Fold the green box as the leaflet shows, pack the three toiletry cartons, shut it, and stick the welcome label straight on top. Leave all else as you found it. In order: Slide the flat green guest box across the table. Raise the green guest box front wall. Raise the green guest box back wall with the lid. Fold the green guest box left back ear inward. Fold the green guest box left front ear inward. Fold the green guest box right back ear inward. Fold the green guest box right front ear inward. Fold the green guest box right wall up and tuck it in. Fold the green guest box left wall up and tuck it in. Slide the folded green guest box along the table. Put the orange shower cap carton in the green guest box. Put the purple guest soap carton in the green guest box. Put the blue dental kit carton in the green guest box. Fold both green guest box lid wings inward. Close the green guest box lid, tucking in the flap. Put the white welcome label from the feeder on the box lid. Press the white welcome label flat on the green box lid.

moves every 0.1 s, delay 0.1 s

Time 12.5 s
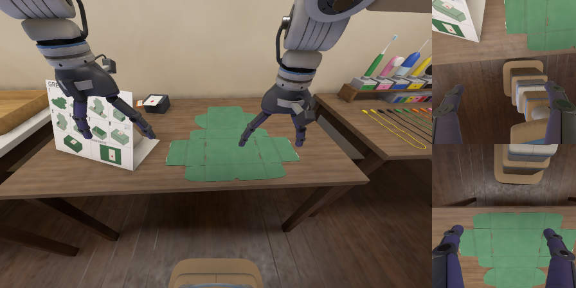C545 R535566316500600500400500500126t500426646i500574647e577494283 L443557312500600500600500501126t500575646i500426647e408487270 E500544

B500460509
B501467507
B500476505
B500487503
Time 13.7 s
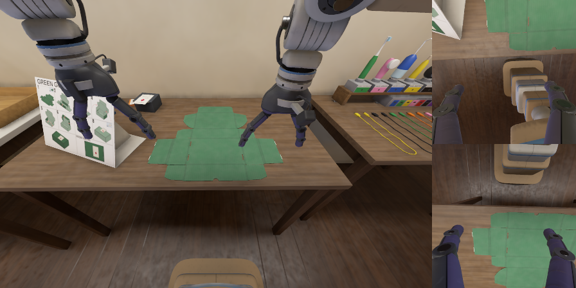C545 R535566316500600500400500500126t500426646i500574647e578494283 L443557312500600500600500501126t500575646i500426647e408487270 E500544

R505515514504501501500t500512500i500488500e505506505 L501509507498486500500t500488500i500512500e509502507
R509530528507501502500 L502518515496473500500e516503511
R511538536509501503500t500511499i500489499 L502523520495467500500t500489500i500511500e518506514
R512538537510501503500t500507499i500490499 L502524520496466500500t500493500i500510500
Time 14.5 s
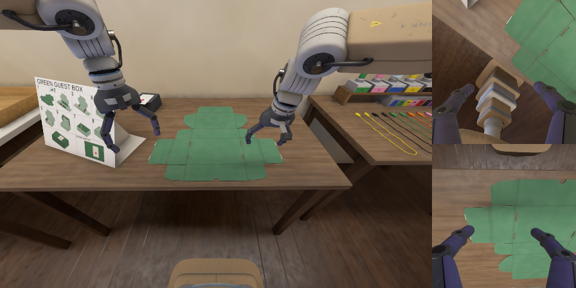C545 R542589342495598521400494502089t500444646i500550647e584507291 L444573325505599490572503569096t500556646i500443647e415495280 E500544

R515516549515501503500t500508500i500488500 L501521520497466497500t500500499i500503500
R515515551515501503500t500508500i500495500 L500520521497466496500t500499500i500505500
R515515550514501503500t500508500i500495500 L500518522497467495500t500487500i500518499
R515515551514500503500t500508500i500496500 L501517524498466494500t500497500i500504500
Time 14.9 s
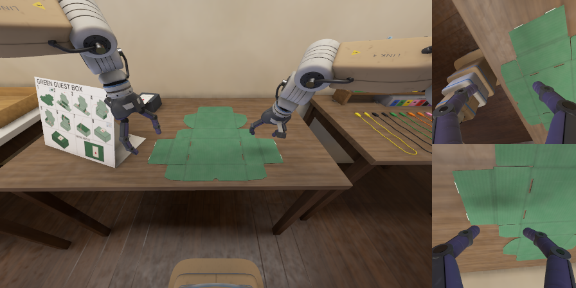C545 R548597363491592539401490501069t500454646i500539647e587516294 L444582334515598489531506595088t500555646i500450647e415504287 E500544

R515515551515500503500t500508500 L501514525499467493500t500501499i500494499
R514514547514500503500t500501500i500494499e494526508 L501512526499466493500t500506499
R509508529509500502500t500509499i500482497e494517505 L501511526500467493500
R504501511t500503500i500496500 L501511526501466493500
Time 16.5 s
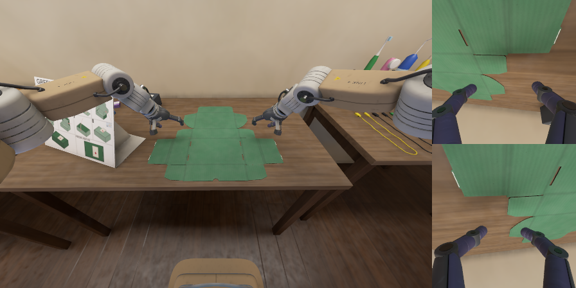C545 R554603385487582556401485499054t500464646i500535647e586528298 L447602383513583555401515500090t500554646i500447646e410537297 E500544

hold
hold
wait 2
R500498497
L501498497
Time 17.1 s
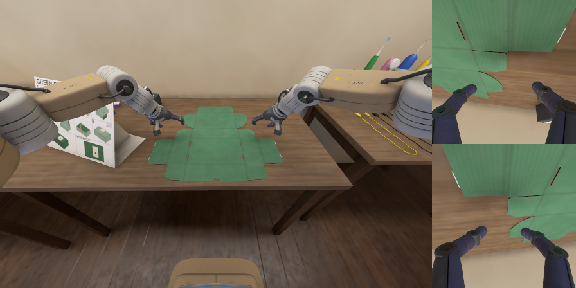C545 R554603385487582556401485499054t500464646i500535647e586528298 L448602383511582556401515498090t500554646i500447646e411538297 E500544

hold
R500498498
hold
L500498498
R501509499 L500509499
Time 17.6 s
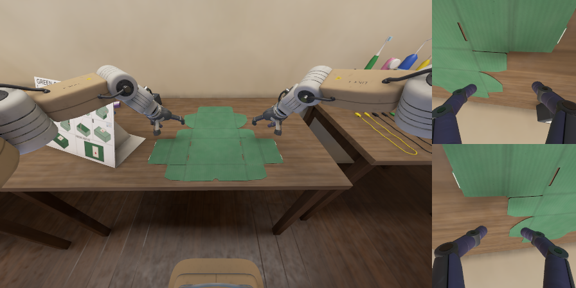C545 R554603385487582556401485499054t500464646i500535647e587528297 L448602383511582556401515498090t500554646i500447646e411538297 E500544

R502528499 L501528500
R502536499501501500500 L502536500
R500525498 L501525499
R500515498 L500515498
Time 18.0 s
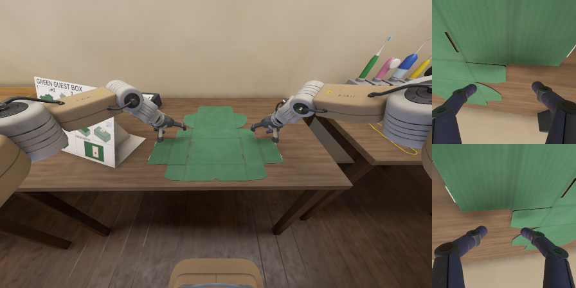C545 R554614385487582556401485500054t500464646i500535647e586534298 L448613384511582556401515498090t500554646i500447646e412544298 E500544

R500511498 L500511497
R500509491 L500509491
R500504478 L500504478
R500501467e523498494 L500500468
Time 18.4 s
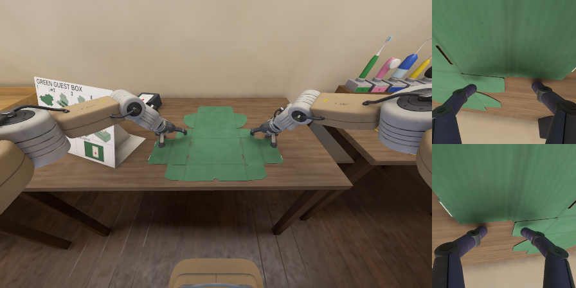C545 R554618383488581557401485500053t500465646i500535647e587537299 L448618382511582557401515498090t500553646i500447646e412547297 E500544

R500501464499500500500 L500499465
R501501463t500498501 L500499464
R501501464 L500500465e481499492
R501500464 L500500465
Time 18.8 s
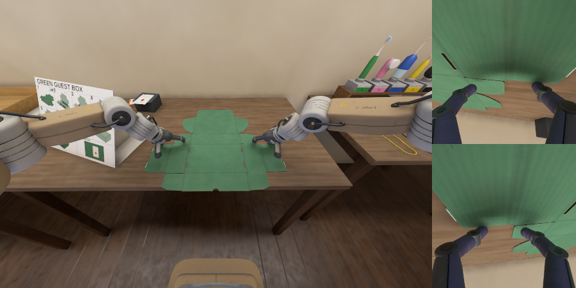C545 R555618369488581557401486500053t500465646i500535647e597535296 L449618368511581557401515498090t500553646i500447646e401548294 E500544

R501501464 L500500466
R500501464 L500500465t500501500
R500501465t500498500 L500499466
R500501466t500497500e509497495 L500500468
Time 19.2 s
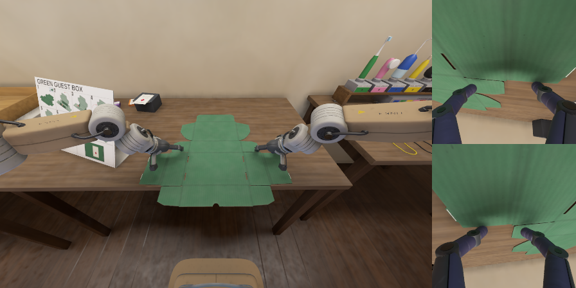C545 R555618356488581557401486500053t500465646i500535647e604534292 L449618354511581557401515498090t500553646i500447646e394548291 E500544

R501501471e507497496 L500500472
R500501480e504499497 L500500481
R501501489 L500500490t500502500
Lt500502501
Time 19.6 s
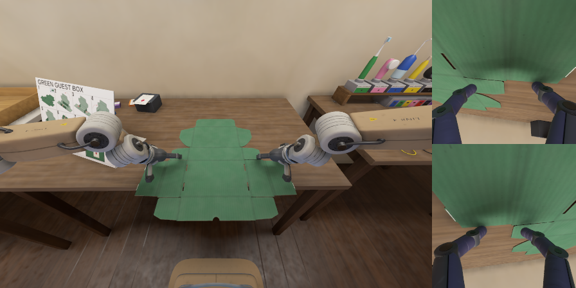C545 R555619346488581557401486499055t500464646i500535647e608532290 L449618345511581557401515498090t500554646i500447646e391548289 E500544

hold
R500501498
R501494496499499503500t500498501 L507495500498500500500
R503481492499498509500 L519486501494501501500
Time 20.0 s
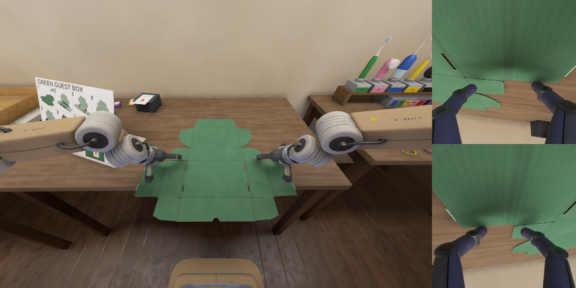C545 R555618346488582556401486499054t500464646i500535647e608532290 L449618345511582557401514498090t500554647i500447646e391548289 E500544

R506471483500497516500 L534482497490501502500e540475521
R508471468500496522500t500501500 L547487489487501504500t500499499e557465524
R509477457499494525500 L554494483484501505500e569465520
R507484453496492526500t500502499 L556497481483501505500e572468512
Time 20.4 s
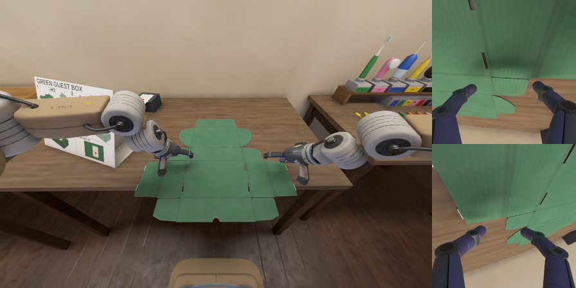C545 R557608336466577555407463495056t500463647i500535647e623532277 L464613342508590543401510498091t500555646i500447646e406538296 E500544

R505491452493491526500 L555498481483501505500e573477505
R503498452491490525500 L553498483484502505500e574484497
R503500451490489524500 L547501484486502504500e567496493
R504504449489488524500 L536507487489501503500e552506492
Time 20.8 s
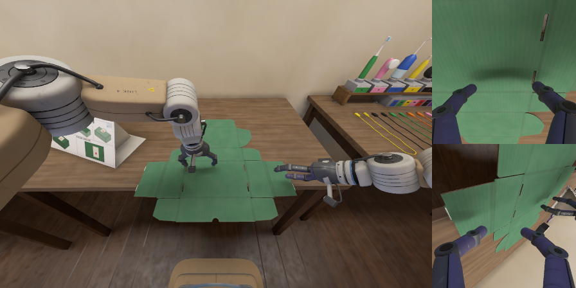C545 R558606317435564541427432491054t500465646i500535647e639540252 L486613335502598521400502498090t500554646i500447646e435528299 E500544

R501506453489489523500 L521514491493500501500
R498513456488490522500 L509521495
R494522464487492519500 L501518498
R488533470486495516500e495515520
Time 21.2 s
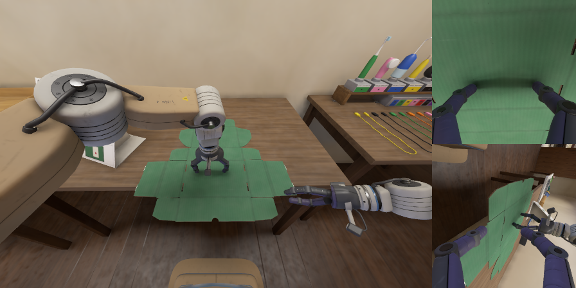C545 R558609298413544522454411495054t500465646i500535647e642546239 L495619332500599512400500498090t500555646i500448646e451532297 E500544

R478531480489498511500e493520525 Lt500499501i500499501
R467516491495499505500e492519523
R459503497e492513522 Li500499502
R456498499500500500500 Li500498502
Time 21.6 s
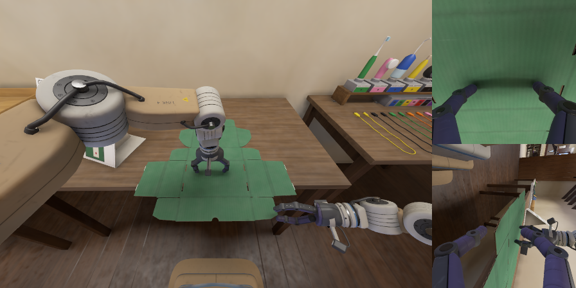C545 R547619291407534513466406505054t500465646i500535647e639553249 L495619332500599512400500498090t500555646i500448645e451532297 E500544

R457498499 Lt500498501
R458499499 L498509499
R463491499500504499500 Li500498502
R473477499499511497500
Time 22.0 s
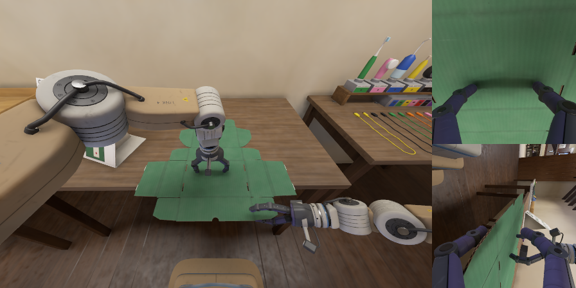C545 R529619291407534514466406505054t500465646i500535647e635559259 L495619332500599512400501499090t500554646i500448646e451532298 E500544

R485466503500512497500 L498509499i500497502
R494462510501507499500 Lt500498501
R498464519501505503500e503485501
R500469526502507506500t500505500
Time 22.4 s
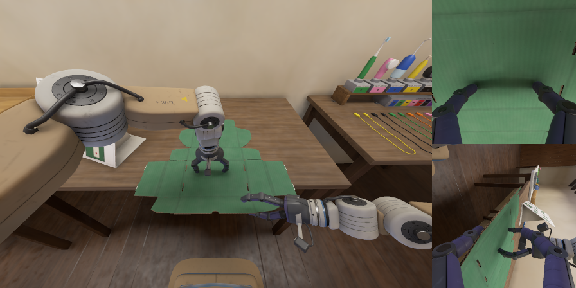C545 R524606294411537526465407510059t500459646i500535647e635557260 L495619332501599512400501499090t500554646i500448647e451532298 E500544

R500477533502510505500t500507500 Li500496501
R500485538502512502500t500508500 Lt500498501
R498496539500510498500t500509500 Li500496500
R497505540498506494500t500509500
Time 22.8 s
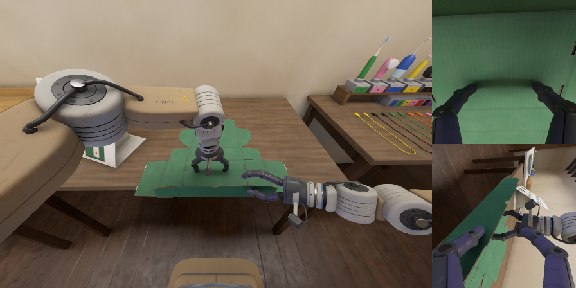C545 R524599307413532538471405514057t500461646i500535647e634555262 L495619333501599512400501498090t500554646i500447647e451532298 E500544

R497508532498503493500 L498510499500501501500t500498500i500496500
R499505518
R500501505500501498500
Rt500499500 L499509498
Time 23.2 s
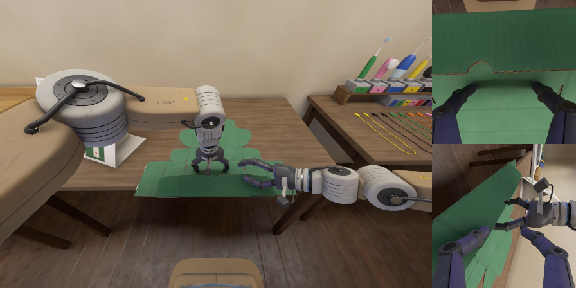C545 R524601317417539540465408518049t500469646i500535647e630554269 L495619332500599512400501498090t500553646i500446646e451532297 E500544

R500499501t500497500
Rt500496500
R502495499501495500500t500495500
R506486494501485501500t500495500e505485496
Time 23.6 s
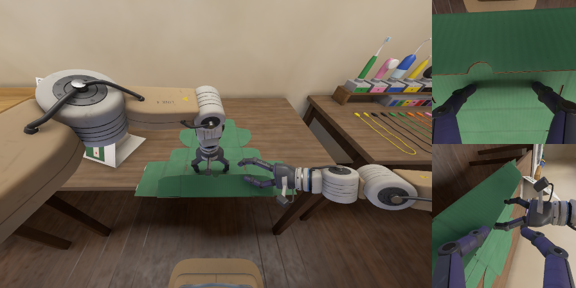C545 R524601317417539540465408518050t500469646i500535647e630553269 L495619332501599512400501498090t500554646i500447646e451532298 E500544

R511475494501483501500t500495500e508479492
R517467498502489499500t500496500e509477488
R523472511502495498500e508482488 L499503494
R527487529502500498500t500500501 L500493485
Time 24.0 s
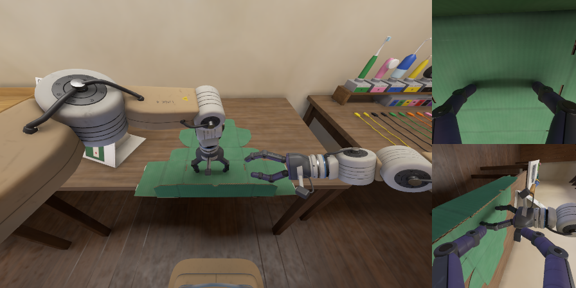C545 R529590316411538526463408509055t500463646i500535647e633546266 L495619332501599512400501498090t500554646i500447646e451532297 E500544

R530499541502504498500t500501500 L500489473498500501500t500499501e495485499
R531503543503505498500 L499490462498500500500t500501500i500501500e492483499
R531503544503505498500 L499496456497500500500i500503500e492489500
R530504544503505498500 L498500459497500500500e497493499
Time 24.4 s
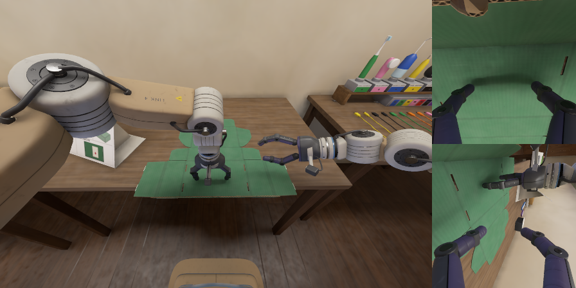C545 R542590333414540531461408508055t500464646i500535647e633543265 L495616320500599510400500499092t500553647i500444647e448527297 E500544

R529505546503505498500 L499505469497500500500e501497499
R526507546503505498500 L499511484e502506501
R517511547503505499500 L499511494
R505517548504503500500
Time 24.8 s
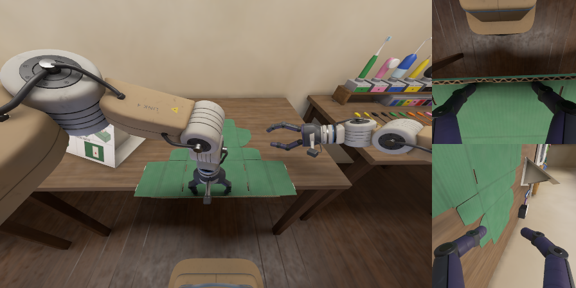C545 R554593353417540538459409507054t500464646i500535647e629544271 L495619309500600508400500499091t500553646i500446647e447526297 E500544

R496521548504502500500 Li500501500
R492523544504502500500 Lt500498500i500504500
R489525535503502500500 Lt500494500i500510500
R485525522 Lt500493500i500511500
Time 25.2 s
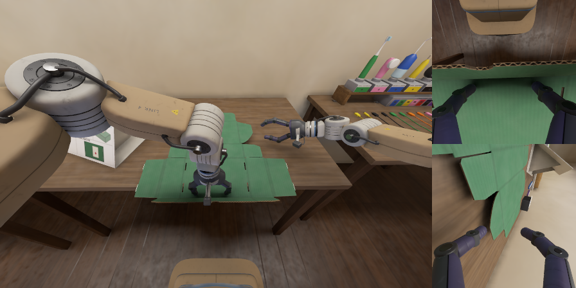C545 R553602372417538541460408503054t500464646i500535647e615552284 L495620309500600507400501498091t500553646i500446647e447527297 E500544

R485520511 Lt500495500i500509500
R491510503 Lt500499500i500504500
Lt500501500i500500501
Li500499500
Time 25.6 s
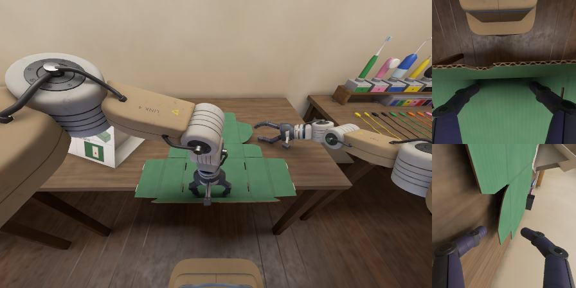C545 R549609377417537542460408503054t500464646i500535647e605560290 L495620309500600507400500499081t500550646i500452646e447527297 E500544

Lt500502500i500498500
Lt500504500i500494500
R498498499 Li500493500
Lt500504500i500493500
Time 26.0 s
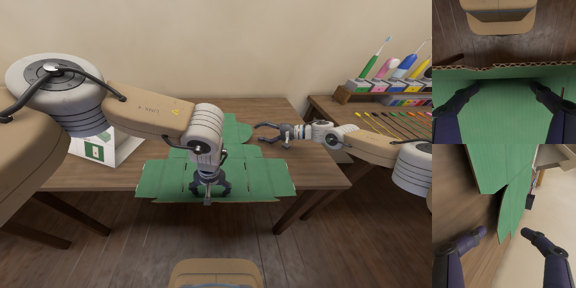C545 R549609377418537542460408503054t500464646i500535647e605560290 L495620309500600507400501499084t500552646i500452646e447527297 E500544

Li500492501
Lt500501500i500492500
Li500493500
R498498498 Lt500499500
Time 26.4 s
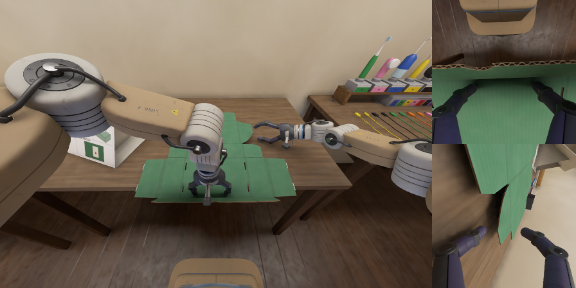C545 R549609377418537542460408503054t500464646i500535647e605560290 L495620309501600507400501499091t500555646i500447647e447527297 E500544

L499501499
R499500499 L499502499
R497503499 Li500498500
R485502498 L499502500
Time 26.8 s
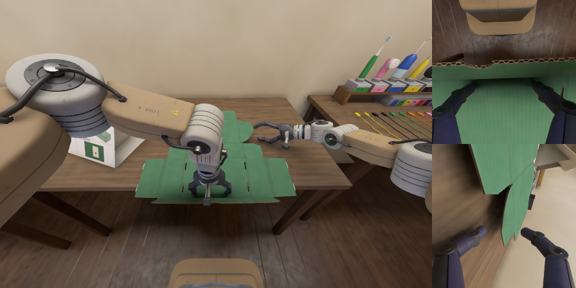C545 R549610377418537542460408503054t500464646i500535647e605560290 L495621309500600507400501499094t500554646i500444646e447527297 E500544

R472499498
R465498498 Li500499500
R465498498
R466498498 Lt500498500i500501500
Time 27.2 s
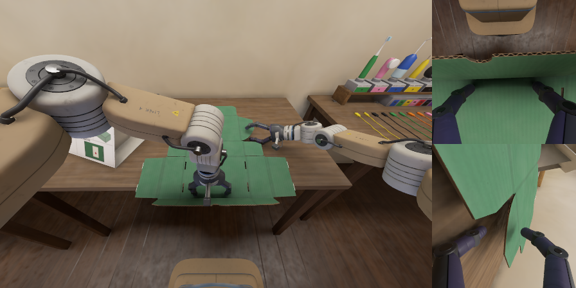C545 R537611377417537542460408503055t500464646i500535647e602560291 L495621309500600507400500499094t500554646i500444646e447528297 E500544

R468498498 L500500499
R480498498 Li500502501
R492498498
Li500502501
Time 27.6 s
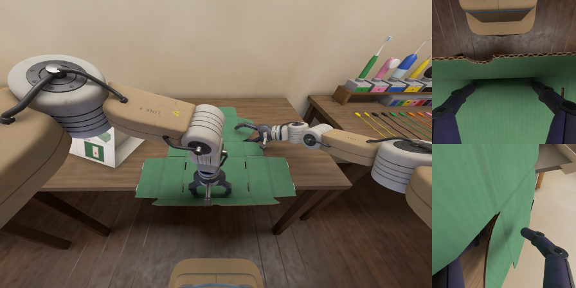C545 R527610377418537542460408503055t500464646i500535647e598561293 L495621309500600507400500498093t500554646i500445646e447528297 E500544

Li500502501
L499499501
R499496498 L499490511503500501500i500502500
R499493498 L499482523505500501500
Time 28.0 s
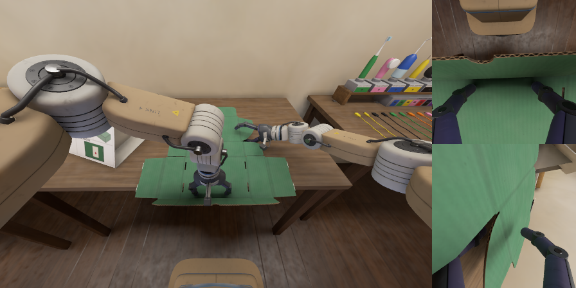C545 R527610377418537542460408503055t500464646i500535647e598561293 L495620309501600507400501499091t500553646i500446647e447528297 E500544

R499492498 L499486532506500500500t500501500i500502500
R499492497t500501500 L498496533506500500500i500500499
R499492497 L498509522
R499491497501498499500 L499516508502500500500i500499500
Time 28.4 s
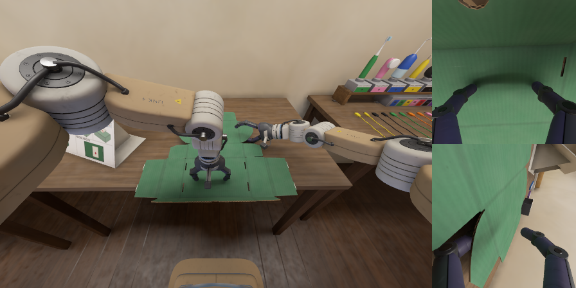C545 R527608376418537542460408503055t500464646i500535647e599560293 L495617322500599515400500499089t500553646i500448647e448525296 E500544

R498487492507492496500 L499512500
R496482487513485493500
R495481483517482491500t500503500
R495482481518481491500e502479503 Li500498502
